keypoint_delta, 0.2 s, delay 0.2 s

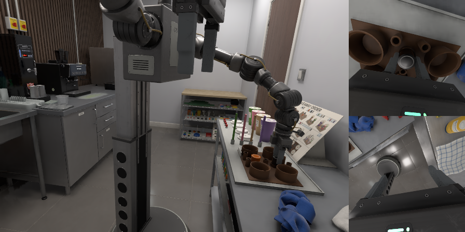R 39 3 320, 0 100 0, -40 0 -92, 110. L 504 413 807, 0 100 0, -15 0 -99, 41. Base. Camera 463, 1 27 96, 100 -5 0

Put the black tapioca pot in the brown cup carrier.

R500500500 L500506500503500510500500491 B500500500
